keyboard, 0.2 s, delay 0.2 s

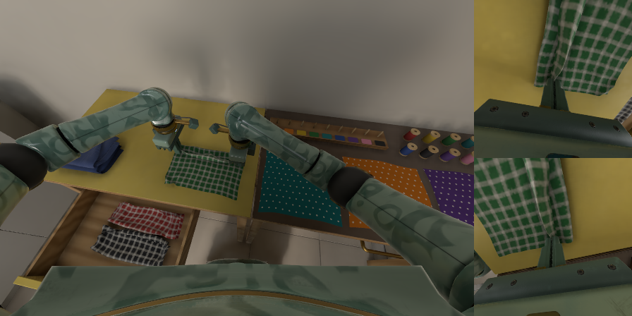R 10 525 311, 0 100 0, 21 0 98, 2. L -212 523 363, 0 100 0, -21 0 -98, 2. Base. Head 0 58. Camera 1306, 0 85 53, 100 0 0

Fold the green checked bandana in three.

R> a1 s4 z12 L> a1 f1 s4 z12
